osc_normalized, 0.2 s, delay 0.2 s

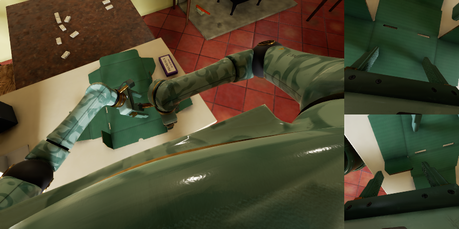R 314 -81 77, 10 -1 -99, 99 -4 10, 88. L 430 -6 18, -2 -58 -82, -100 4 0, 100. Base. Camera 98 -22 628, 36 -14 -92, -38 -93 0

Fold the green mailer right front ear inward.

[0.017, 0.006, -0.022, -0.002, 0.000, -0.006, -0.60, 0.000, 0.000, 0.000, 0.000, 0.000, 0.000, -0.81, 0.000, 0.000, 0.000]
